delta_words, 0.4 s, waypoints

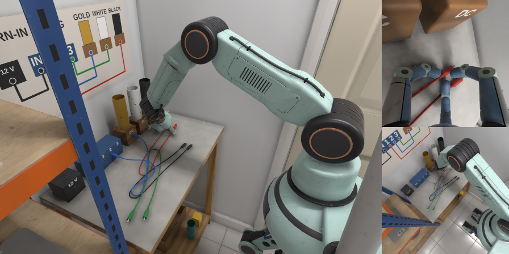R -113 616 882, 11 77 63, 92 -32 23, 20, tips 0 -18 133, 15 9 132, -15 10 132. Base. Camera 627, 0 57 82, 100 0 0

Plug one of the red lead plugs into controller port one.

R down 7 away 1 close 9t500506500i496498500m503498501 B500500500
